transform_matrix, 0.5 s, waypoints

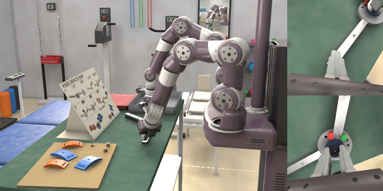R 416 -215 52, 0 0 -100, -30 -95 0, 23. L 410 -13 32, 34 -55 -76, -85 -53 0, 0. Base. Camera 89 1379 614, 22 -94 -26, -98 -22 -2
right matrix: 0.953 -0.302 -0.005 0.416 -0.302 -0.953 -0.003 -0.215 -0.004 0.004 -1.000 0.052; gripper: 0.023
left matrix: 0.406 -0.847 0.344 0.410 -0.641 -0.532 -0.553 -0.013 0.652 0.004 -0.759 0.032; gripper: 0.000
base: 0.000 0.000 0.000

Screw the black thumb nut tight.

right matrix: 0.338 -0.941 -0.006 0.417 -0.941 -0.338 -0.001 -0.215 -0.001 0.006 -1.000 0.052; gripper: 0.017
left matrix: 0.409 -0.847 0.340 0.409 -0.643 -0.532 -0.551 -0.013 0.647 0.007 -0.763 0.028
